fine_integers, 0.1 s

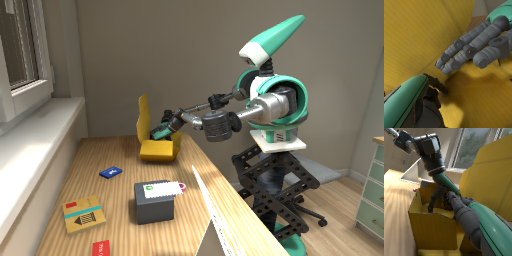R 527 -95 25, -20 62 -76, 37 77 53, 28, tips 55 104 74, 26 141 100, 4 153 102, -17 145 97, -39 123 85. L 547 20 16, 0 -1 -100, -100 7 0, 47, tips 14 -5 124, 15 -90 125, 6 -43 71, -9 -41 63, -22 -39 57. Base. Camera 413 1108 495, -1 -95 -31, -100 0 5
52685,-9500,2544,-4174,-26552,-8871,2821,5519,10380,7439,2603,14096,10023,429,15307,10151,-1735,14512,9748,-3853,12281,8482,54704,1965,1638,21387,-22978,108,4726,1367,-469,12385,1451,-9045,12504,628,-4345,7114,-948,-4080,6296,-2158,-3917,5711,0,0,0

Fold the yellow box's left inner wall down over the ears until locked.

52012,-9303,1936,-4403,-25916,-8568,2888,5521,10376,7443,2641,14417,9565,436,15309,10146,-1807,14511,9681,-4053,11981,8782,54592,2187,432,21409,-22940,-69,4644,1465,-446,12480,1445,-8916,12526,629,-4350,7204,-949,-4076,6450,-2058,-3917,5811,-3,5,0
